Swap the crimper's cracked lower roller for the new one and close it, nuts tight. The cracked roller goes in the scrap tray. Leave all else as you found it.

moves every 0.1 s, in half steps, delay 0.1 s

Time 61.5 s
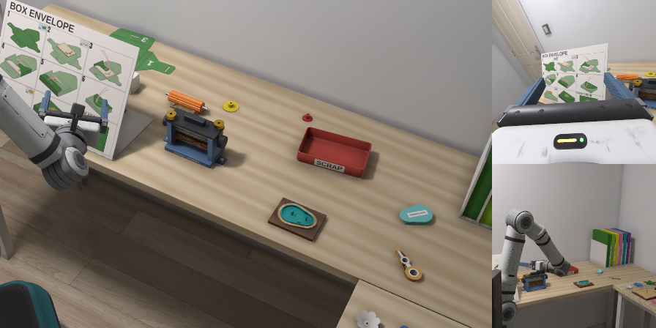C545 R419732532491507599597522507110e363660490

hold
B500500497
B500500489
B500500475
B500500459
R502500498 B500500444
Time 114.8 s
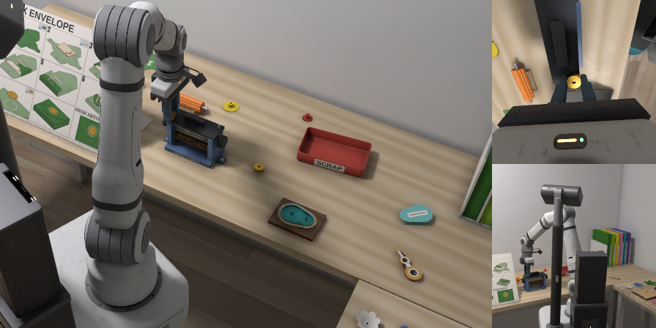C545 R469774568500600500463500407024e456663493

R500498500500390500500
R500498500500390500500
R500498500500390500500
R500498500500390500500
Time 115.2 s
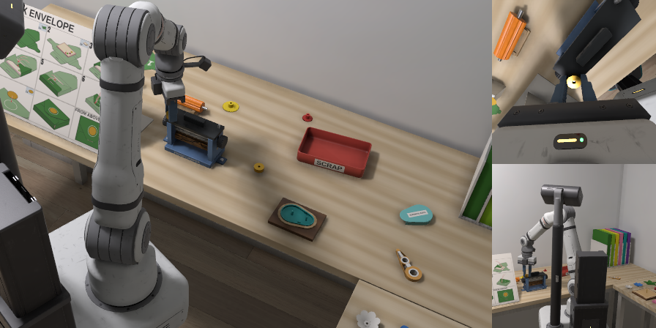C545 R469774568500600500540500408024e456663493

R500498500500390500500
R500498500500412500500
R500498500500454500500
hold
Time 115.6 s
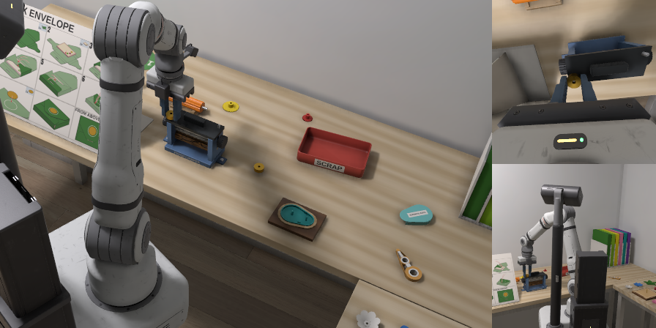C545 R469774568501600500588500453024e455663493

hold
R500498500500500500511
hold
hold
hold
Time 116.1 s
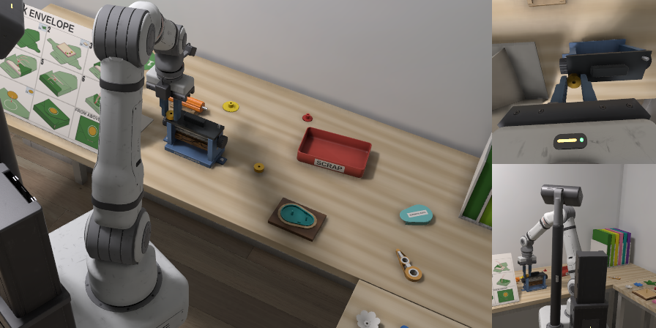C545 R469774568501600500589500455028e455663493

hold
hold
R500500500500508500500
R500500500500544500500
R500500500500584500500
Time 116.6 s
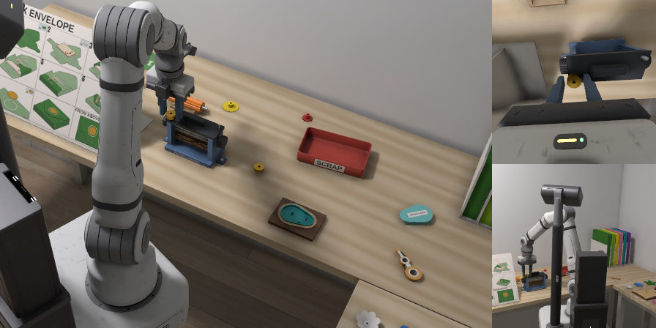C545 R469774568501600500588500453035e455663493

R500500500500606500500
R500500500500610500500
R500500500500610500500
R500500500500610500500
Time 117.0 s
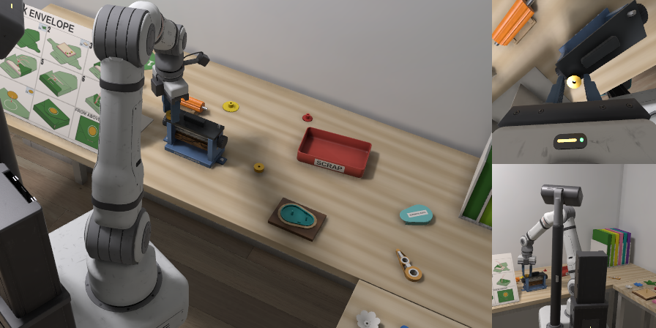C545 R469774568500600500540500408035e456663493

R500500500500610500500
R500500500500610500500
R500500498500610500500
R500500498500610500500
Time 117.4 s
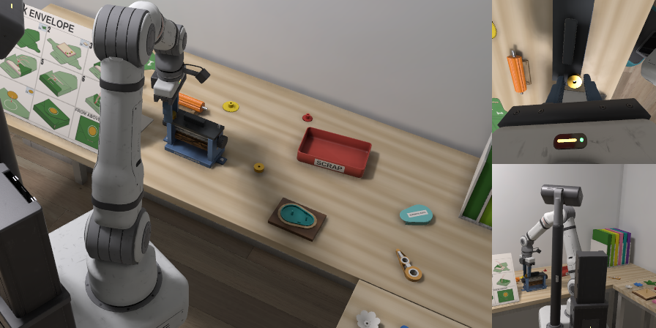C545 R469774568500600500464500407035e456663493

R500498500500610500500
R500498500500610500500
R500500500500610500500
R500500500500612502500
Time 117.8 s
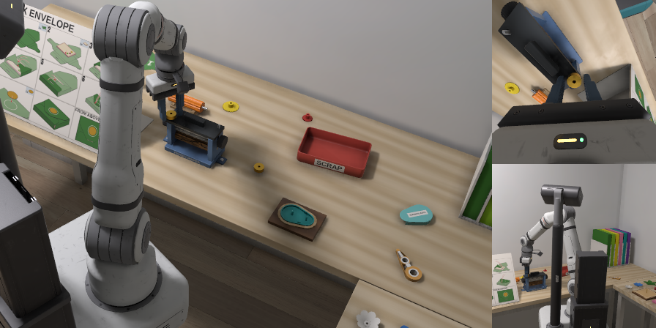C545 R469774568501600500408501460035e455663493

R500500500500612502500
R500500500500610500500
R500500500500610500500
R500500500500610500500
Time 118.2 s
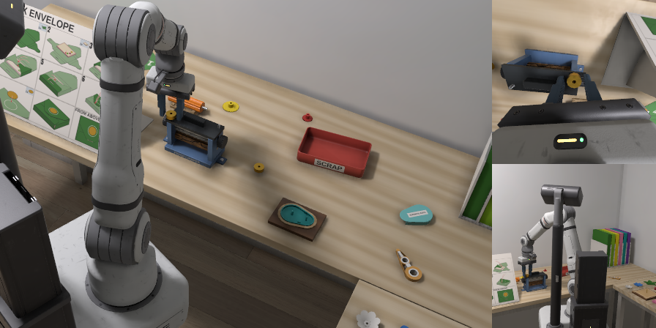C545 R469774568500600500407500537035e456663493

R500500500500610500500
R500498500500610500500
R500498500500610500500
R500500500500604502500
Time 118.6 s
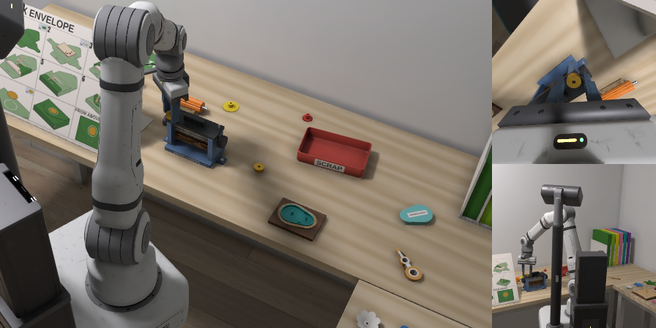C545 R469774568501600500461500592035e455663493

R500500500500566502500
R500500500500526500500
hold
hold
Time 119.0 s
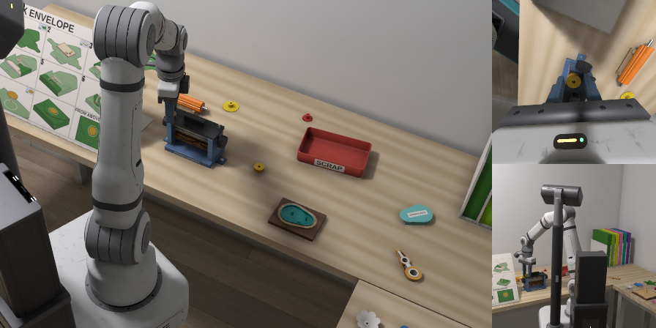C545 R469774568500600500509500600035e456663493

R500500500500500500478
hold
hold
hold
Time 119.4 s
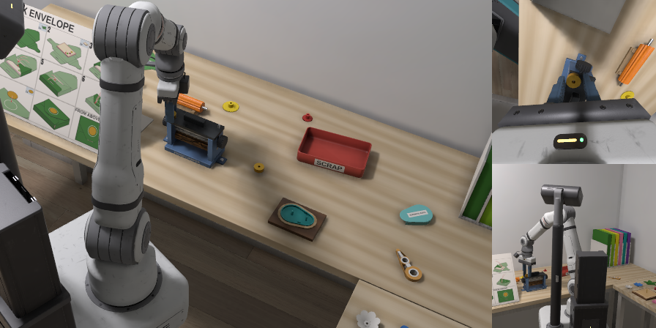C545 R469774568500600500509500600028e456663493

hold
hold
R500500500500492500500
R500500500500456500500
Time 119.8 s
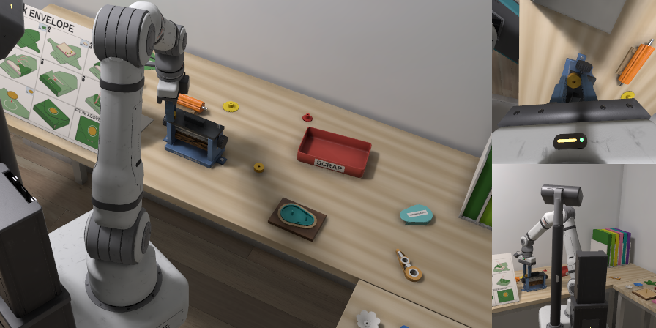C545 R469774568500600500509500600026e456663493

R500500500500416500500
R500500500500394500500
R500500500500390500500
R500500500500390500500
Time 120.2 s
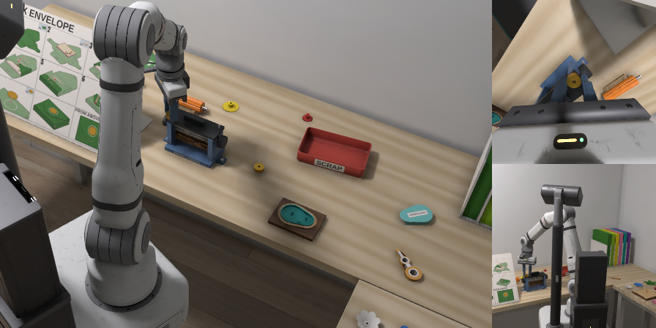C545 R469774568500600500452500588026e456663493

R500500500500390500500
R500500500500390500500
R500500500500390500500
R500500500500390500500
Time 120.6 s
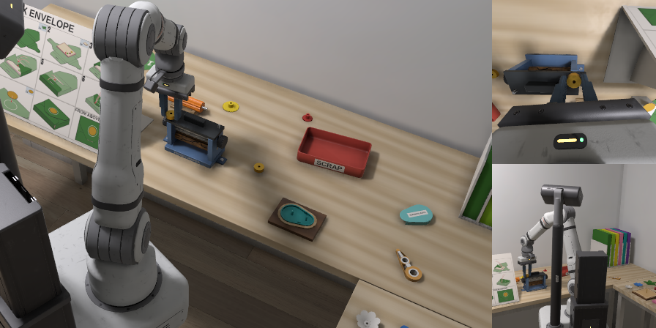C545 R469774568500600500404500528026e456663493

R500500500500388500500
R500500500500388500500
R500500500500390500500
R502500500500390500500
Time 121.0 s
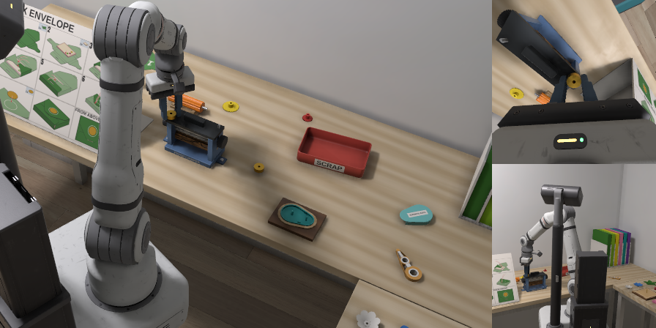C545 R469774568500600500413500452026e456663493

R502500500500390500500
R502500500500390500500
R502500500500390500500
R502500500500388500500
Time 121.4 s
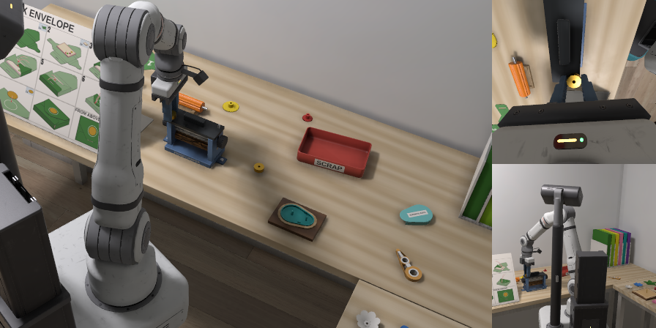C545 R468774568500600500472500404026e455663493

R502500500500388500500
R502500500500390500500
R502500502500390500500
R502500502500390500500
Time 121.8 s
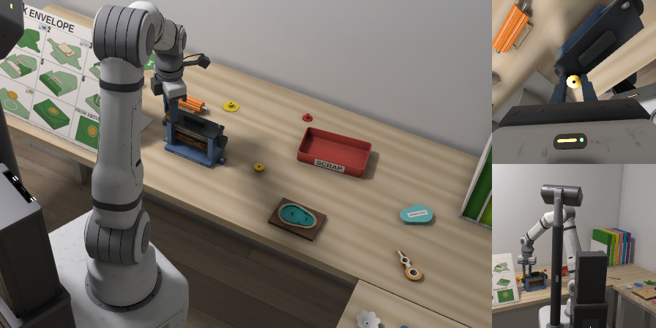C545 R468774568501600500549500413026e455663493

R502500502500396500500
R502500502500434500500
R500500502500474500500
hold
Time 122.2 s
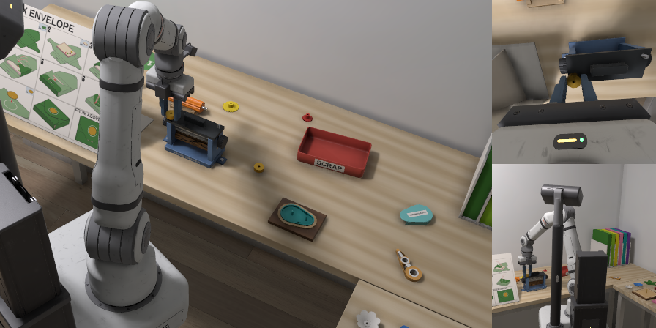C545 R469774568500600500589500454026e455663493

hold
R500500502500500500510
R500500502500500500509
hold
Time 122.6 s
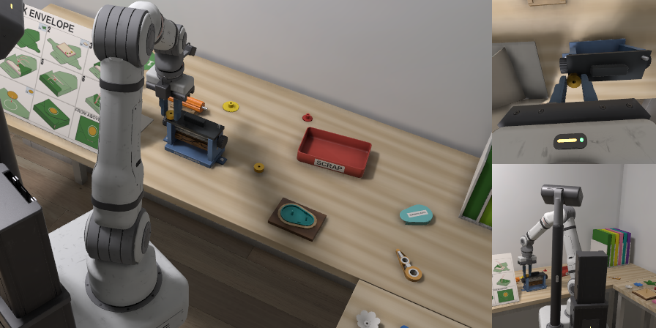C545 R469774568500600500590500455031e455663493

hold
R500500498500508500500
R500500500500544500500
R500500500500584500500
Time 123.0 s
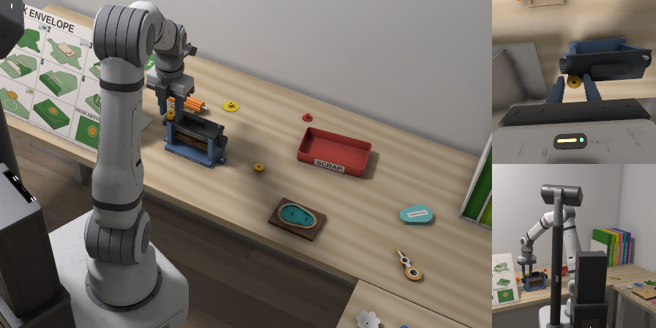C545 R469774568500600500587500451035e455663493

R500500500500606500500
R500500500500610500500
R500500500500610500500
R500500500500612500500
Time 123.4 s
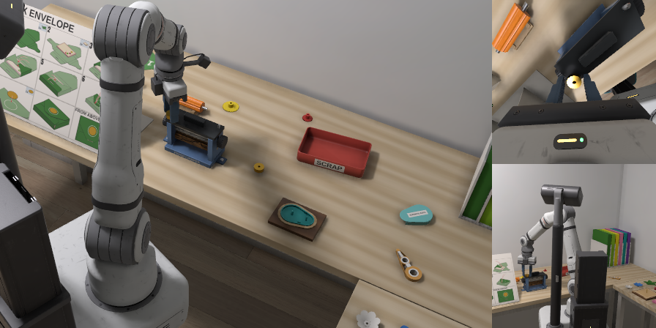C545 R469774568500600500531500405035e456663493

R500500500500612500500
R500500500500610500500
R500498500500610500500
R500498498500610500500
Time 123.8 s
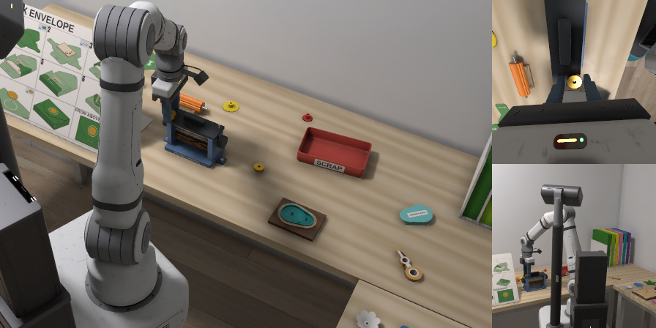C545 R469774568500600500455500411035e456663493

R500500498500610500500
R500500500500610500500
R500500500500610500500
R500500500500610500500
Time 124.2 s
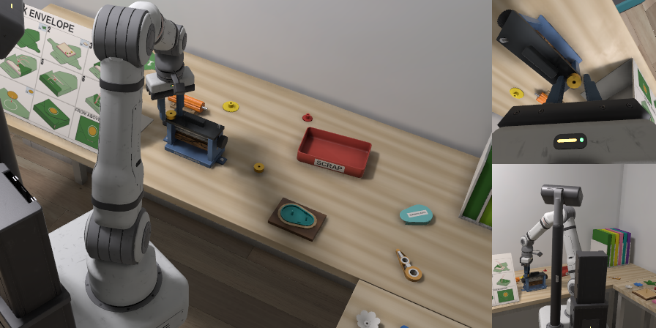C545 R469774568500600500405501469035e455663493

R500500500500610500500
R500500500500610502500
R500500500500610502500
R500498500500612500500
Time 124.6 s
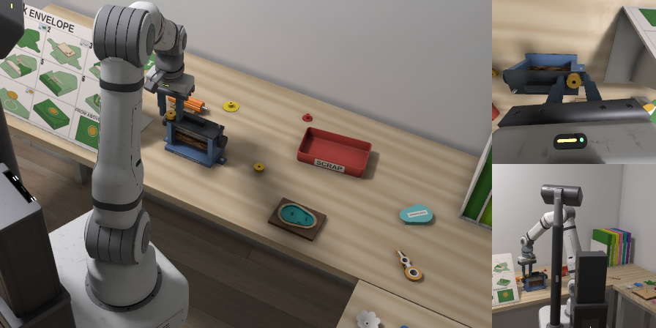C545 R469774568500600500411500546035e455663493

R500498500500612500500
R500500500500610500500
R500500500500610500500
R500500500500602500500
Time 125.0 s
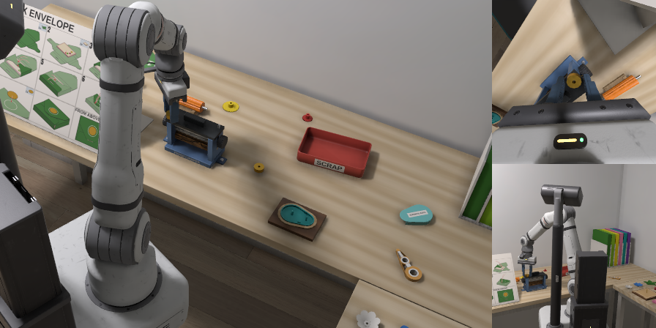C545 R469774568500600500470500595035e455663492

R500500500500566500500
R500500500500528502500
R500500500
R500500500500500500500
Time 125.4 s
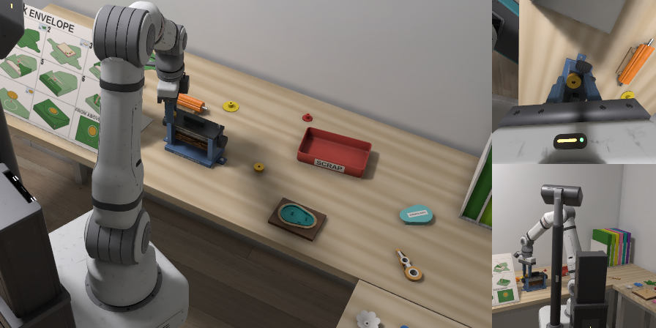C545 R469774568500600500510500600035e456663493

hold
hold
R500500500500498500478
hold
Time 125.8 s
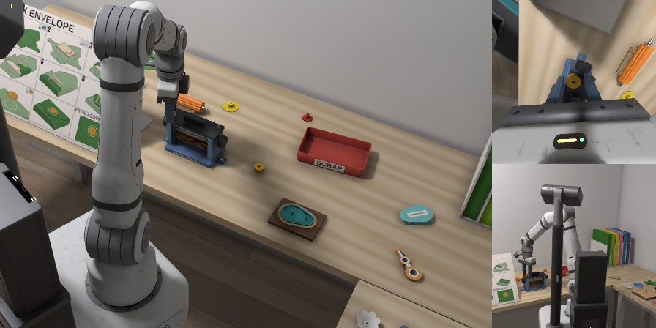C545 R469774568500600500509500600035e456663493

R500500500500500500500
hold
R500498500
hold
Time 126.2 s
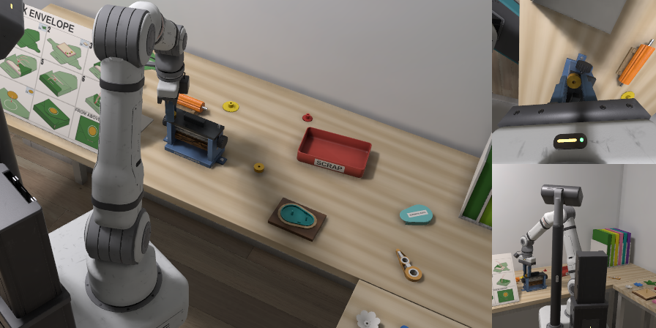C545 R469774568500600500509500600024e456663493

R500498500500492500500
R500498500500456500500
R500498500500416500500
R500498500500396500500
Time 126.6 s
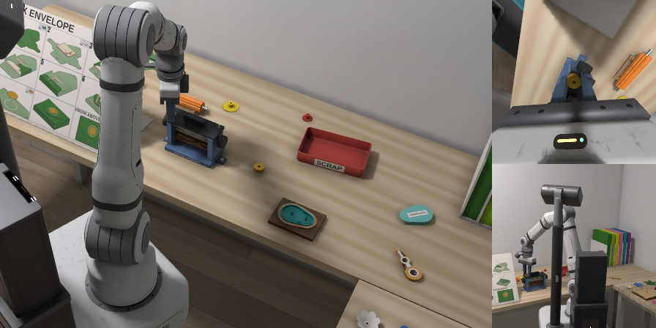C545 R469774568500600500489500599024e456663493

R500498500500390500500
R500498500500390500500
R500498500500390500500
R500498500500390500500
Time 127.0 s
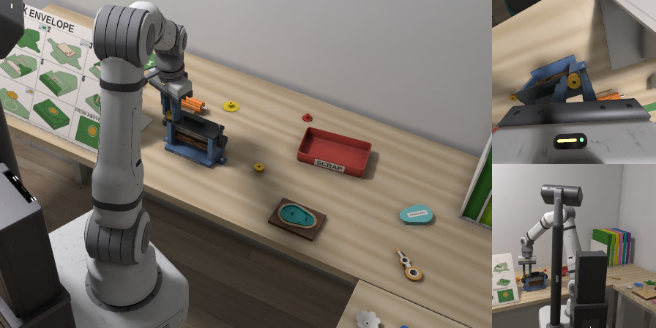C545 R469774568500600500422500563024e456663493

R500498500500388500500
R500498500500388500500
R500498500500390500500
R500498500500390500500
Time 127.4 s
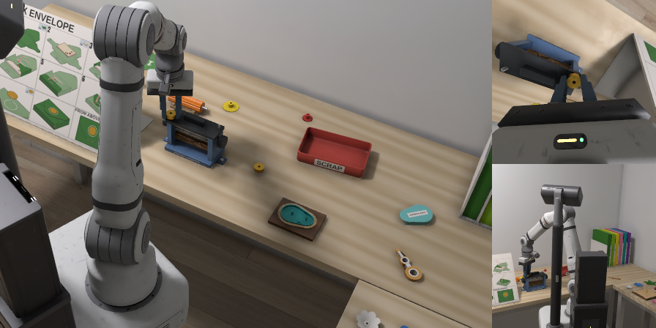C545 R469774568500600500401500489024e456663493

R500498500500390500500
R500498500500390500500
R500498500500390500500
R500498500500390500500
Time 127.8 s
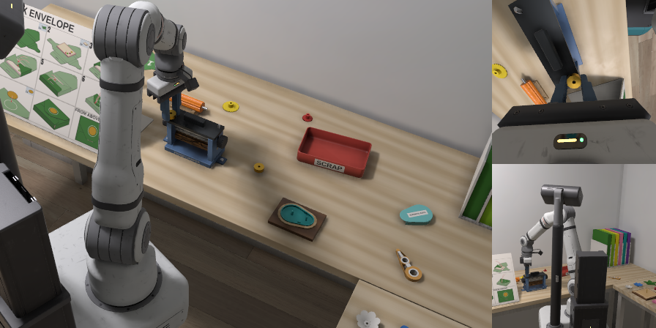C545 R469774568501600500437500422024e455663493

R500498500500388502500
R500498500500388502500
R500498500500390500500
R502498500500390500500
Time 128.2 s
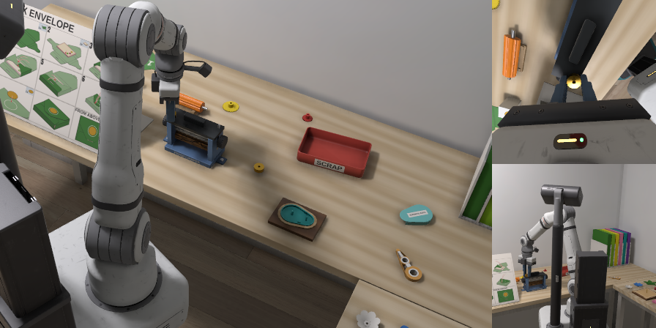C545 R469774568500600500512500401024e456663493

R500498500500390500500
R500498500502390500500
R500498500502396500500
R500498502500432500500
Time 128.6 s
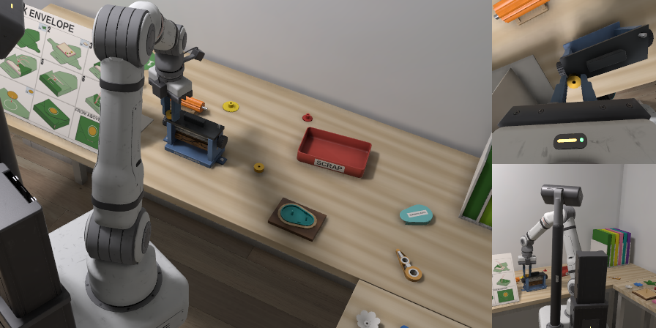C545 R469774568500600500578500438024e455663493

hold
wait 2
R500498502500500500511
hold
hold
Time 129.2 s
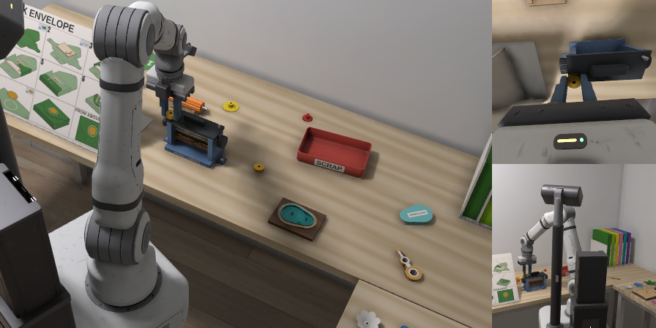C545 R469774568500600500589500455024e455663493

hold
hold
R500500498
R500500498500524500500
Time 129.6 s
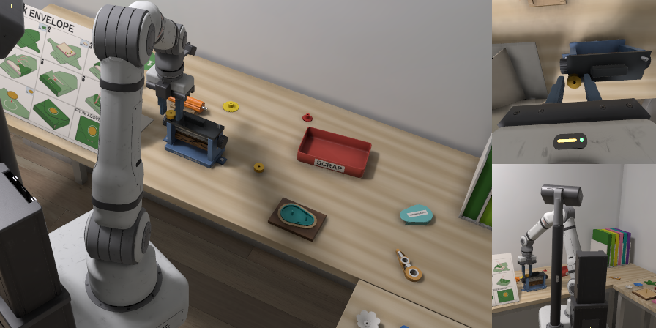C545 R469774568500600500589500455035e456663493

R500500500500566500500
R500500500500598500500
R500500500500608500500
R500498500500610500500
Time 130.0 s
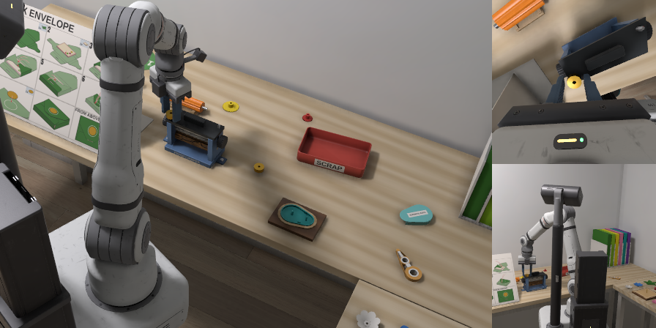C545 R469774568500600500557500418035e456663493

R500498500500610500500
R500500500500610500500
R500500498500610500500
R500500500500612500500
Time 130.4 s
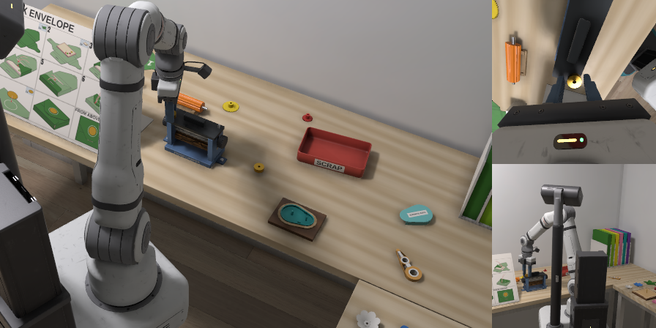C545 R469774568500600500483500401035e456663493

R500500500500612500500
R500500500500610500500
R500500500500610500500
R500500500500610500500
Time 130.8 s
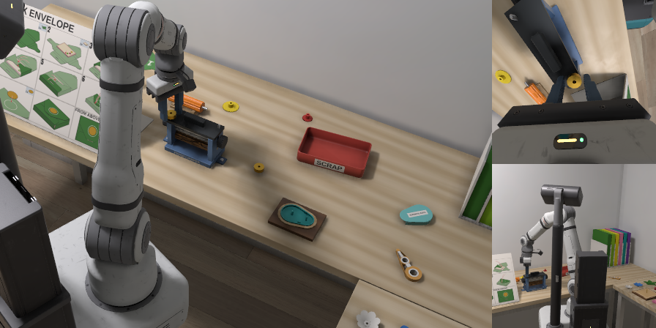C545 R469774568500600500418501443035e455663492

R500500500500610500500
R500500500500610502500
R500498500500610502500
R500498500500610500500
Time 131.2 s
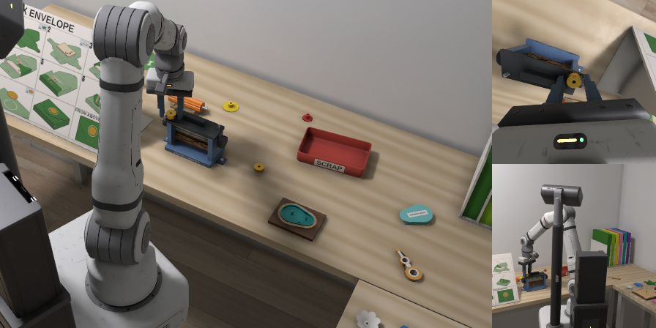C545 R469774568500600501402500518035e455663492

R500500500498610500500
R500500498500610500500
R500500500500612500500
R500498500500612500500
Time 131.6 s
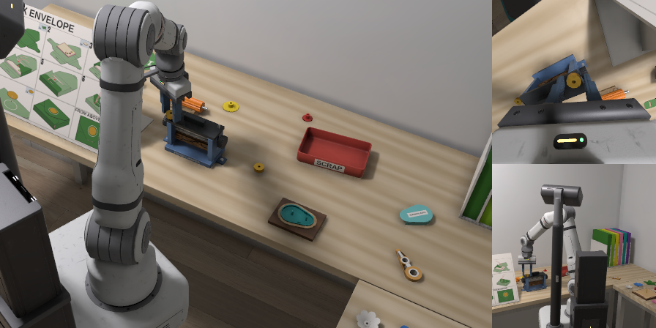C545 R469774568500600500443500582035e456663493

R500500500500610500500
R500500500500586500500
R500500500500544500500
R500500500
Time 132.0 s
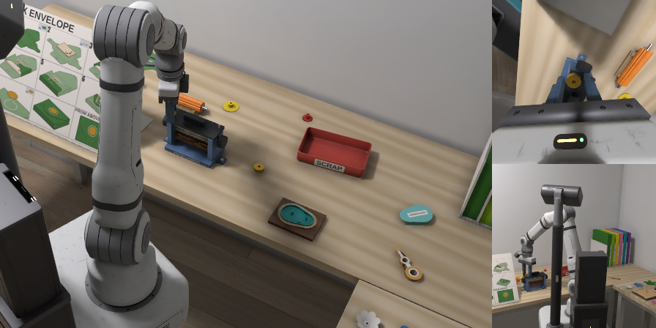C545 R469774568501600500507500600035e455663493

hold
R500498498500500500500
hold
R500500500
R500500500500500500478
